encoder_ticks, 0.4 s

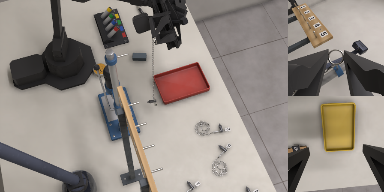R joints -1 0 110 3 72 -1, 393 -468 121, -4 5 -100, 2 100 5, 66. L joints 21 9 97 108 112 144, 310 184 411, -58 -72 38, -15 55 82, 19. Camera 115 -430 1280, 12 47 -88, 95 -30 -3
2033,2050,3299,2081,2871,2034,66,2284,2150,3148,3277,3326,3684,19

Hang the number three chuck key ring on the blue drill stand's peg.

2033,2050,3299,2081,2871,2034,66,2262,2123,3182,3268,3366,3684,17
